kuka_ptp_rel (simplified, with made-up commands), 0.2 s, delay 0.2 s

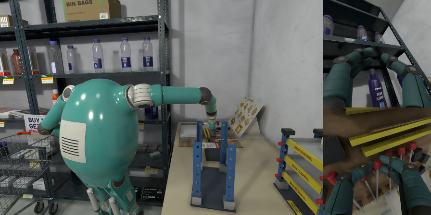R joints 76 67 -95 64 100 -33 0, 619 -454 37, 45 2 -89, 87 22 44, 7, tips 0 -13 145, 12 13 146, -12 11 146. L joints -14 47 -22 128 36 63 51, 287 250 322, 50 -26 83, -5 -96 -27, 15, tips 0 17 145, 12 -15 146, -12 -15 146. Torso joints 480. Base. Camera -691 -736 539, 86 47 -21, 47 -88 -3

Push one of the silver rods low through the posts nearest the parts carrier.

R: GRIP(0.0)
R: SET_thumb({thumb_x 0.0, thumb_y -17.5, thumb_z 10.6})
R: SET_index({index_x 0.0, index_y 14.4, index_z 7.4})
R: SET_middle({middle_x 0.0, middle_y 12.4, middle_z 6.8})
L: GRIP(15.4)
